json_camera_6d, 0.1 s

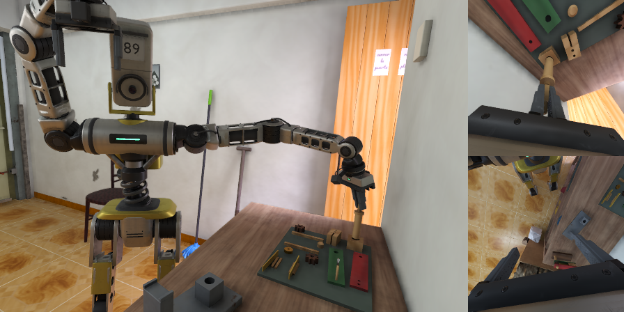R -332 -214 575, -5 99 16, 99 2 16, 110. L 430 167 851, 29 93 24, -24 -17 96, 8. Base. Camera 1311, 5 -99 -17
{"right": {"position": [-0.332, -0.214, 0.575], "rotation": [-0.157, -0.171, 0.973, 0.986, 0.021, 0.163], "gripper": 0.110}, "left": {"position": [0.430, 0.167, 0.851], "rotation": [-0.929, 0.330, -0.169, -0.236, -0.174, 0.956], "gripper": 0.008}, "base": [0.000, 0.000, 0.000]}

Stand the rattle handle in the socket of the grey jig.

{"right": {"position": [-0.332, -0.214, 0.575], "rotation": [-0.157, -0.171, 0.973, 0.986, 0.020, 0.163], "gripper": 0.110}, "left": {"position": [0.425, 0.126, 0.839], "rotation": [-0.931, 0.329, -0.161, -0.227, -0.174, 0.958], "gripper": 0.000}, "base": [0.000, 0.000, 0.000]}
